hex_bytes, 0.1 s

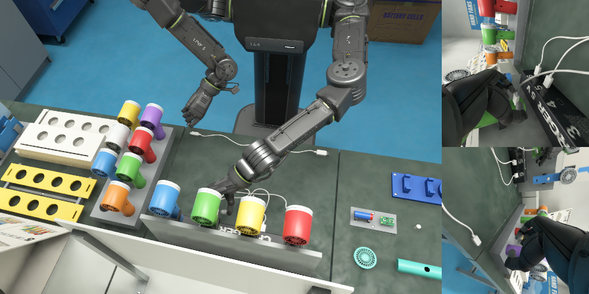R -182 804 640, -62 77 15, -25 -1 -97, 13, tips 14 21 91, 14 58 92, 6 37 62, -8 33 56, -18 33 50. L -95 791 308, -18 72 -67, 97 1 -26, 14, tips 16 -21 91, 14 -56 92, 5 -37 56, -9 -35 49, -18 -34 45. Base. Camera 1701, -8 83 54, 99 10 0

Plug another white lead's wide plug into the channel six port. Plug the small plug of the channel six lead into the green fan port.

7FF7FB7FD800800800D588008008008008008008008008008008008008008008008338017DB805828801D7A800800800800800800800801812800800800800800800800800800
